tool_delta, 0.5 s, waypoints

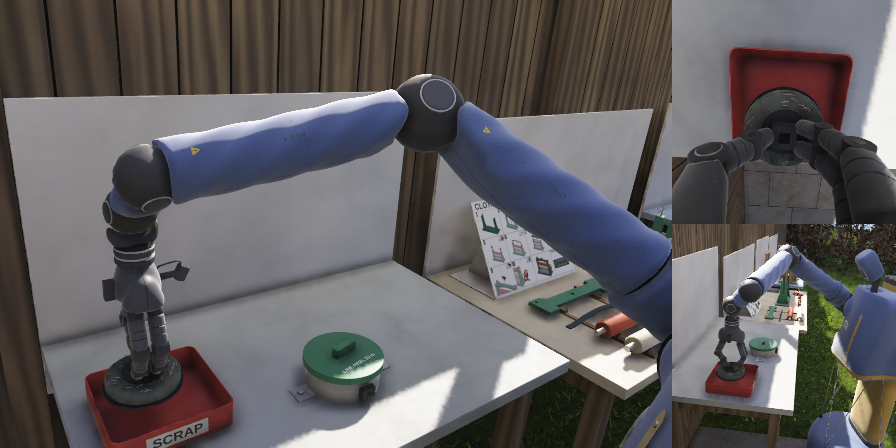R -291 537 758, 0 100 0, 57 0 -82, 26, tips 0 -24 176, 15 24 178, -15 24 178. Base. Camera 652, 2 35 94, 100 -6 0

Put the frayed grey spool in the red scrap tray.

R499501519499500500485t500524489i500479493m500480493 B500500500
